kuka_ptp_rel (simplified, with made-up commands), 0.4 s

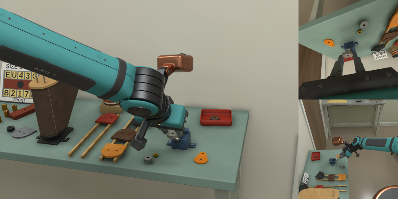R joints 69 -1 124 53 36 -81, 385 -549 87, 61 -29 -74, 43 90 0, 28. Camera -441 -499 534, 92 0 -40, -3 -100 -7

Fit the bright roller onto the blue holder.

PTP_REL {A1 -1.93, A2 1.60, A3 -2.06, A4 -0.95, A5 -1.01, A6 2.40}
GRIP(1.4)
